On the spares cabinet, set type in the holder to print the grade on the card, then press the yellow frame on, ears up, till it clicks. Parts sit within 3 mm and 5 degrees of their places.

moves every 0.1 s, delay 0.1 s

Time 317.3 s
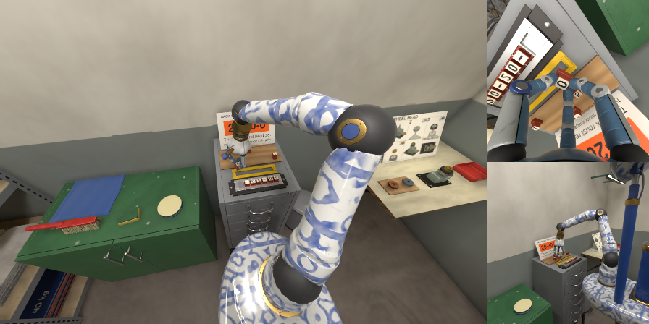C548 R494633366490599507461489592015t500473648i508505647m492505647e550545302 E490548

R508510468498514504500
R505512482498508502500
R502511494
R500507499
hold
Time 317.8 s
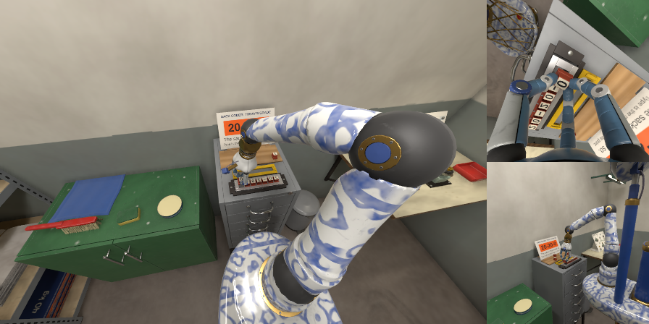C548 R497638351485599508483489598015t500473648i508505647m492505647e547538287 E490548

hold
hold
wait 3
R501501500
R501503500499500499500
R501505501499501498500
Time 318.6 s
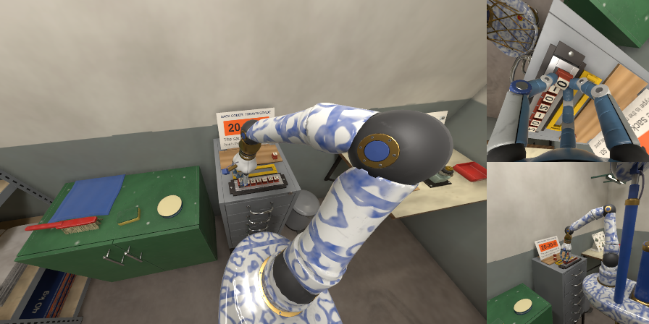C548 R497639351485599508483490598015t500473648i508505647m492505647e547539287 E490548

R501506501
R500505500
R501503499
R502501499
R503500498
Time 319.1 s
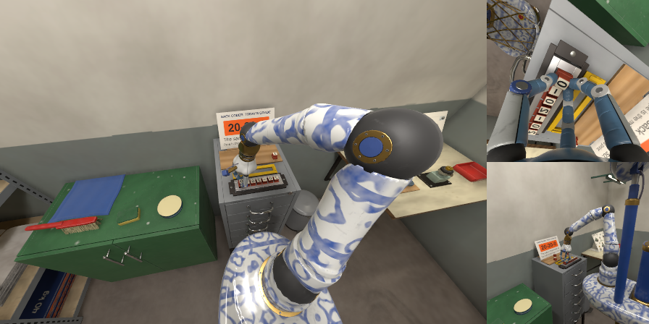C548 R498641351487599507483491598014t500473648i508505647m492505647e547539290 E490548

R502500498499500499500
R500502500497500495500
R498503502495500491500
R496504502495500491500
R497505502496500492500
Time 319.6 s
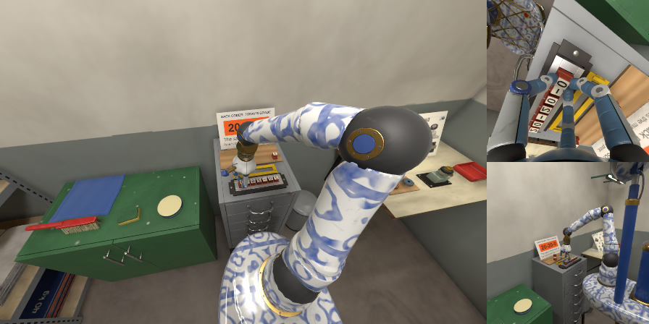C548 R498642351494600503483496598014t500473648i508505647m492505647e546540293 E490548

R498505501497500494500
R498505501
R499504500
hold
hold
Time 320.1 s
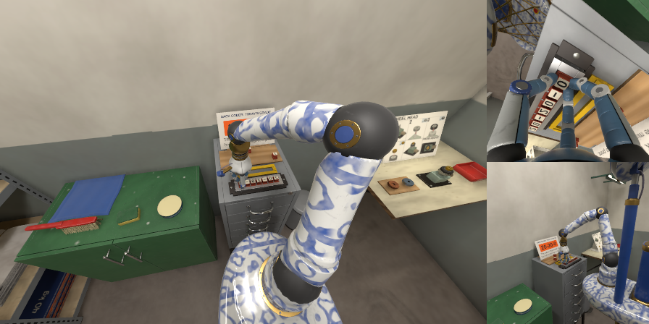C548 R497645352502600499483502598014t500473648i508505647m492505647e544542300 E490548

hold
Rt500495499i503502500m497502500
Rt500490502
Rt500490502i503502500
Rt500490501i503501500m496501500
Rt500489501i503501500m497501500
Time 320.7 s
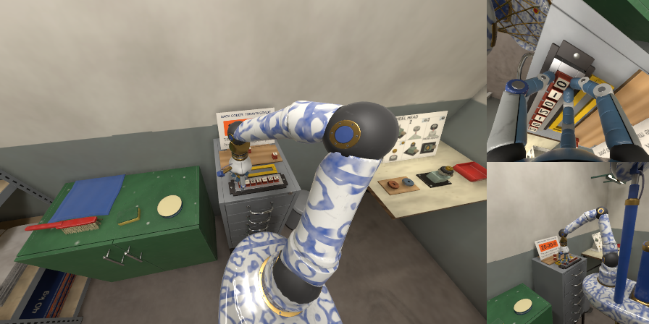C548 R497645352502600499483502598023t500467649i510507647m490507647e544542300 E490548

Rt500489501i503502500m497502500
Rt500489501i503502500m497502500
Rt500489500i503502500m497502500
Rt500490500i503501500m497501500
Rt500492499i503501500m497501500
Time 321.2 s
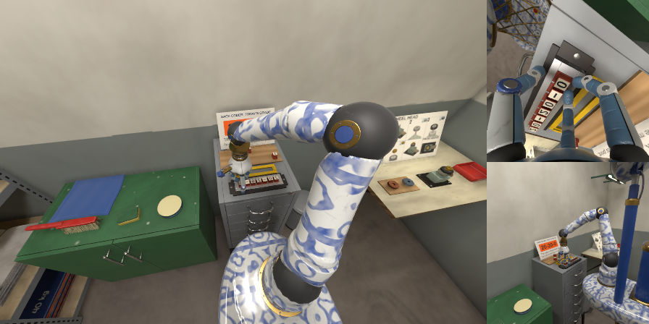C548 R497645352502600499483502598041t500449650i514509647m486509647e544542300 E490548

Rt500493498i503501499m497501499
Rt500494498i503501499m497502499
R500498500t500493498i503501499m497502499
R500492500t500493498i504502500m496502500
R500485502501500500500i504503500m496502500
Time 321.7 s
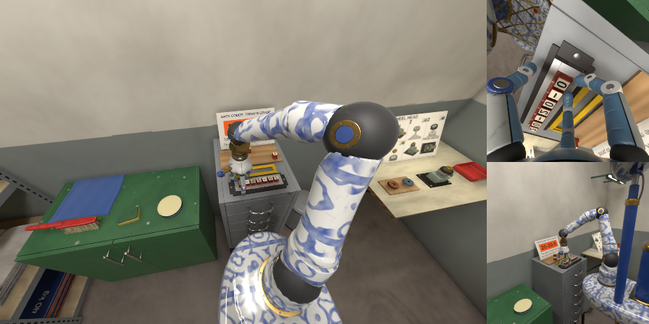C548 R497645352502600499483502598054t500437648i518511646m482511646e544542300 E490548

R499478510508500502500i505503500m495502500
R497474521515499503500i505503501m495503501
R496478530522499505500i505503501m495503501e489488470
R495485537527500506500i505503501m495503501e486490471
R495489539529500506500i504502500m496502500e483492475
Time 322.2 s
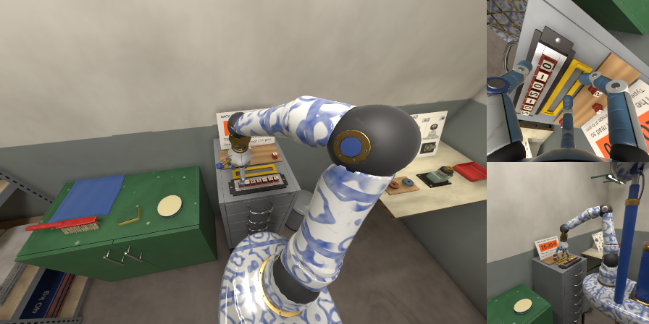C548 R496634360497598519482481597068t500432647i525515646m475515647e540538289 E490548

R495490537528500505500
R496497530523499504500
R497505520517499504500
R498510510
R498511502503500501500
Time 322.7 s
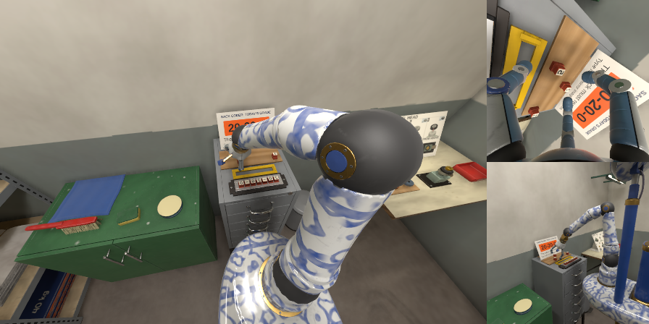C548 R493631379489581558485441579074t500432647i529517646m471517647e533536283 E490548

R500508500
hold
hold
hold
hold
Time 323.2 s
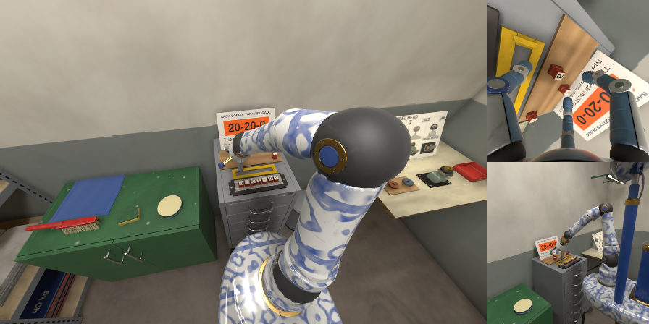C548 R493634380489579560486439578074t500432647i529517646m471517647e533536285 E490548

R500506499
R500512499
R500513499
R499511499
R496507499
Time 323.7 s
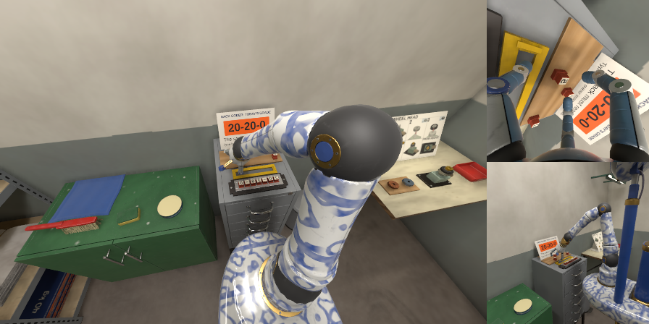C548 R493638379489579560486439578074t500432647i529517646m471517647e532537287 E490548

R491503499
R485500497
R478499496
R473500496
R470500495
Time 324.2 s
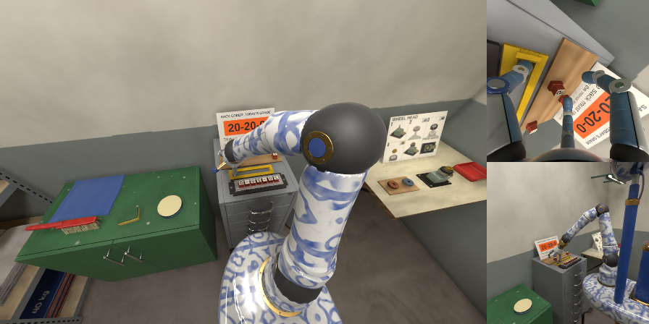C548 R485640378489579561486438577074t500432647i529517646m471517647e531538291 E490548

R469500495t500499500
R468500495t500497500e495505514
R469500495t500498500e494506515
R469500495e492506514
R470500494e490506514
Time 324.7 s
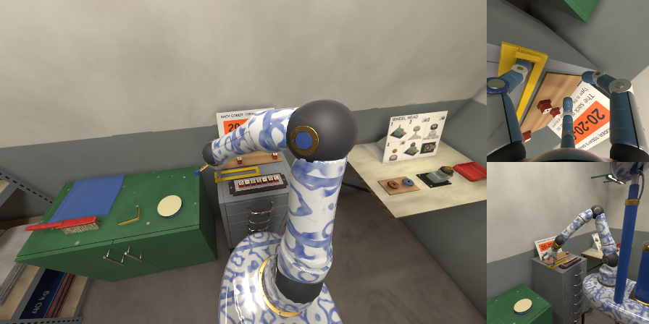C548 R468640375489579561486438577075t500430647i529517646m471517647e527540298 E490548

R471501494
R476501496t500501500
R481501497
R487501497
R492500498t500501500
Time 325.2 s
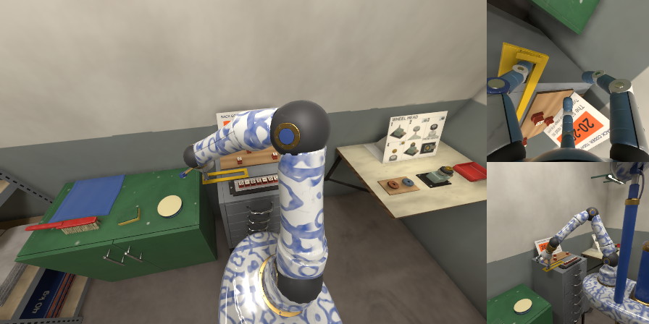C548 R455640373489579561486438577074t500432647i529517646m471517647e522544304 E490548

R496500499
hold
hold
hold
R501493500
R503488501499500500500
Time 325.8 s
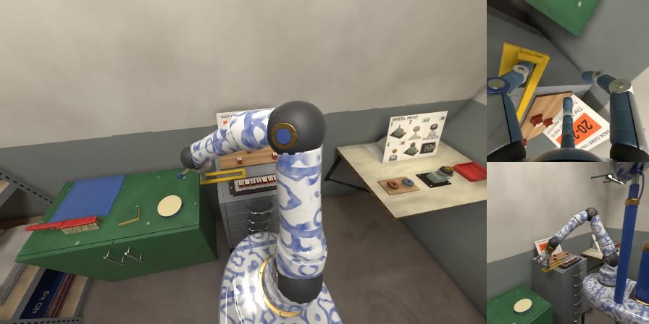C548 R454641373489579561486438577074t500432647i529517646m471517647e521545305 E490548

R504488499493500499500
R505492498486500497500
R504501496480500496500
R503510495475500496500
R502514494474499496500e508528541
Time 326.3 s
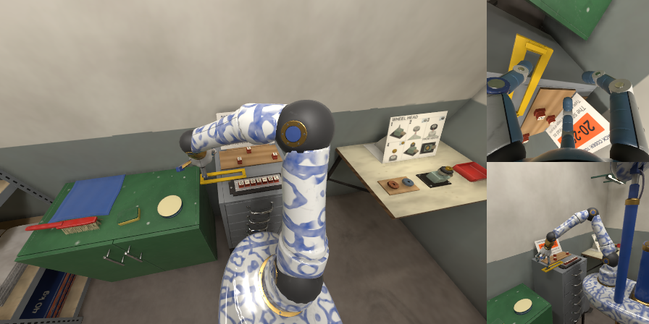C548 R456637371492589546484454587074t500432647i529517646m471517647e525545307 E490548

R502515494475499496500
R502512495479500496500
R501510496483500497500
R501507497488500498500
R501504499493500499500
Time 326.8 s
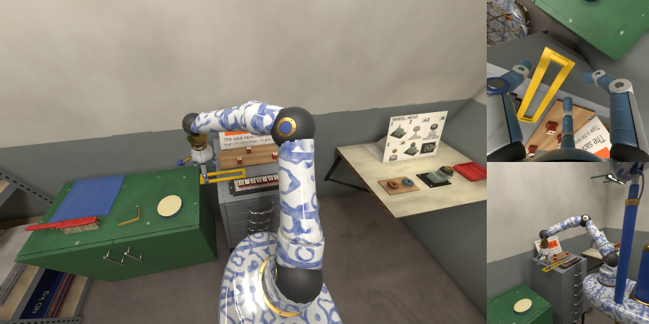C548 R457644367498600506482493598074t500432647i529517646m471517647e526558324 E490548

R501502499497500499500
hold
R500500500
hold
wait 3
R501506500500501500500t500501500
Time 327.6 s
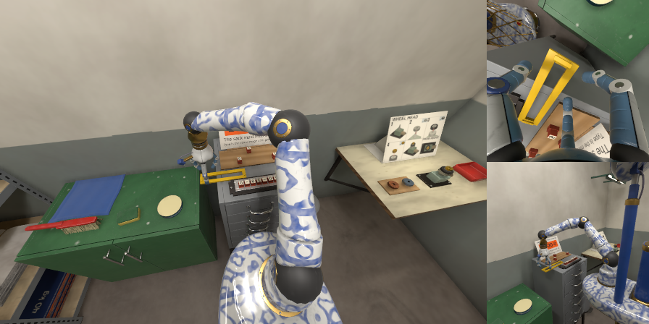C548 R457645367500600500482500598074t500432647i529517646m471517647e525561327 E490548

R501513499
R501515499500501500500t500501500
R501513499
R500507500
hold
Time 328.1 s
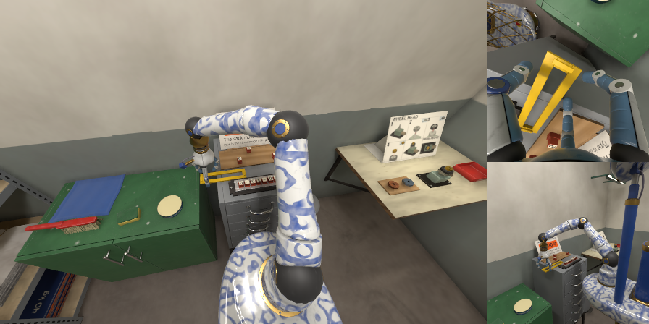C548 R458651366500600500483500599073t500433647i529517646m471517647e525562328 E490548

hold
hold
Rt500517500i493496501m507496501
hold
Rt500513499i493496500m508496500
Rt500510499i492495499m509495499
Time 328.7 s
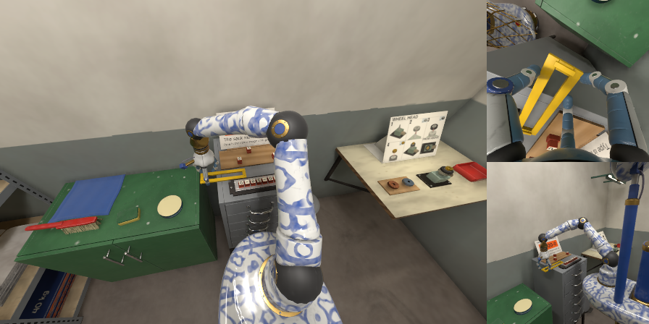C548 R458651367500600500483500599058t500446647i525515648m475514648e525562328 E490548

Rt500514499i492493499m509494498
Rt500517498m507494498
Rt500521498i494493498m505494498
Rt500521497i495493497m504494498
Rt500521497i496492498m503493498
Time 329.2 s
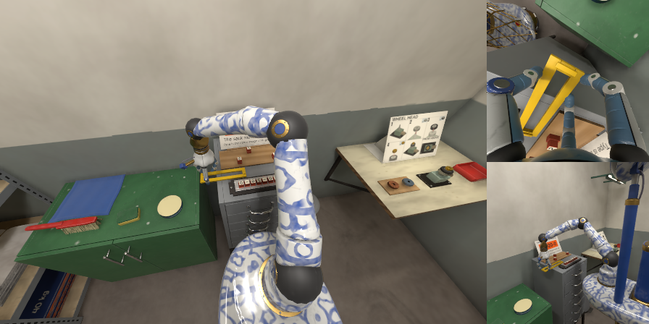C548 R458651367500600500483500599054t500450647i523517649m479516649e525562328 E490548

hold
hold
R501493500
R504485501
R515479503
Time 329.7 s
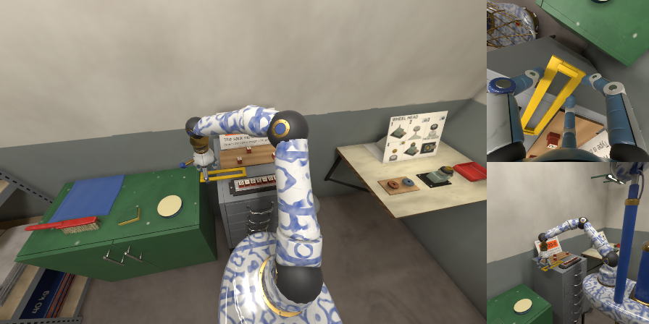C548 R458649367500600500483500599055t500452647i523519649m478518649e525562328 E490548

R527477504e521489490
R536480502e526486486
R539484498501500499500e526483480
R538489489504499499500e524478472
R538495481505499499500e522475464
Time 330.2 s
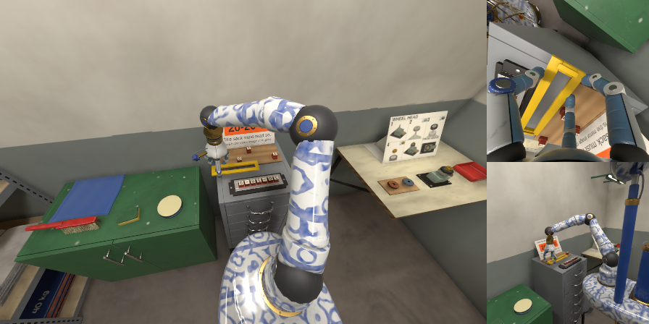C548 R474639367500600502483498598055t500452647i523519649m478518649e536555320 E490548

R538498476506499498500e517475459
R536500476506499498500
R533500477505499498500
R529500480504500498500
R520503486503500499500
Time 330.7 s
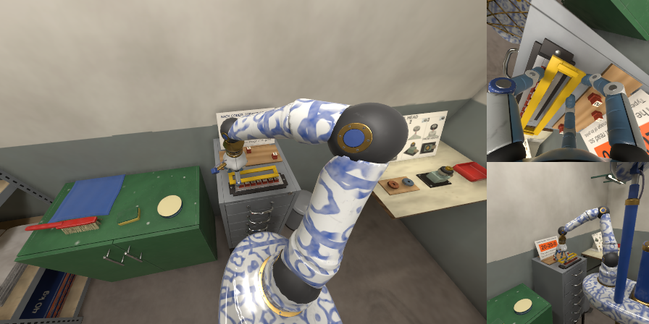C548 R493638355501599514481487597055t500452647i523519649m478518649e544541298 E490548

R511505492
R505504497500500499500
hold
hold
hold
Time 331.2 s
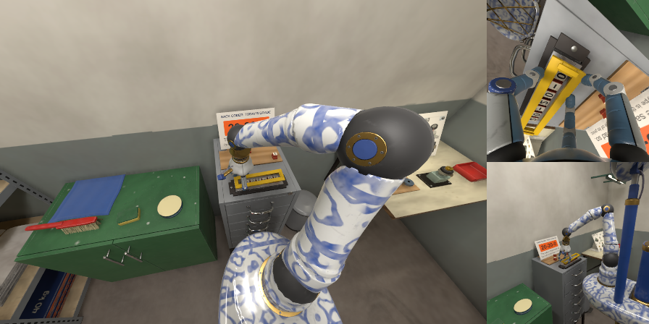C548 R498640352502599516480485597055t500452647i523519649m478518649e544538289 E490548

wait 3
R500500500499500500500
R500502500498499501500
R500504501497499501500
R500504501
R500504501
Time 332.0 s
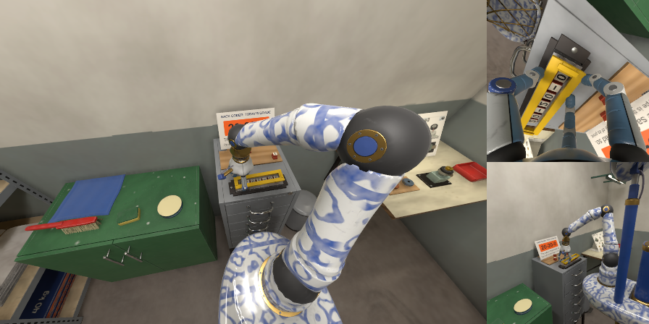C548 R498641352501599513480487597055t500452647i523519649m478518649e545539292 E490548

R501503501
R502502501499500501500
R501501501497500502500
R500502501495500501500
R500503501494500500500
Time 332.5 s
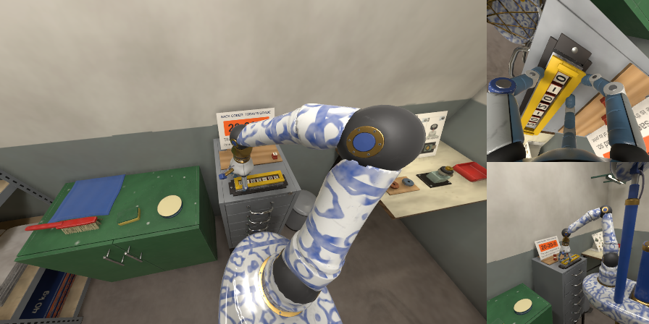C548 R498643353500599511480489597055t500452647i523519649m478518649e547541294 E490548

R499503501494500500500
R500503500496500500500
R500503500498500500500
R500503500
R500503500
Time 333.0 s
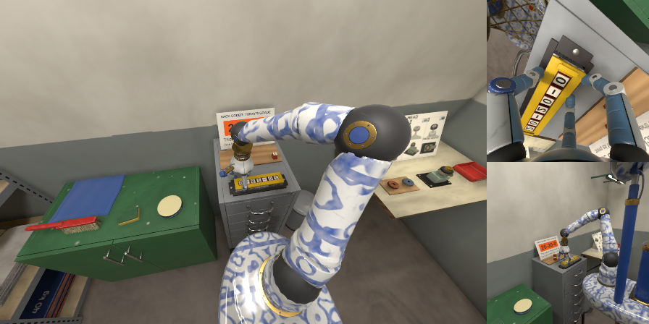C548 R498645353499600502480498598055t500452647i523519649m478518649e549544301 E490548

hold
hold
hold
Rt500485499i511507501m489506501
Rt500480498i513507502m488507502
Rt500481498i514508502m487508502
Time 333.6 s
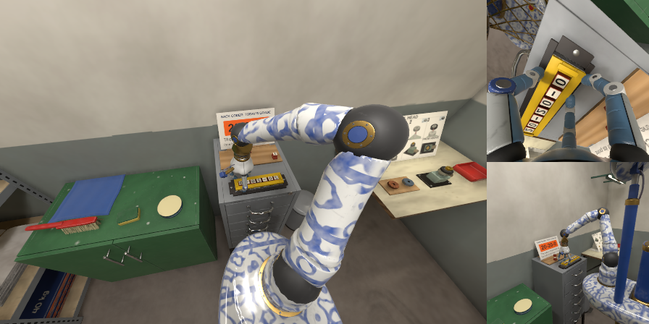C548 R498645353499600502480498598058t500450647i524519649m477519649e549544301 E490548

Rt500495500i510504500m490504500
Rt500506501i507501498m493501498
Rt500508502i507500498m493500498
Rt500506501i507501497m493501497
Ri505501497m494501498
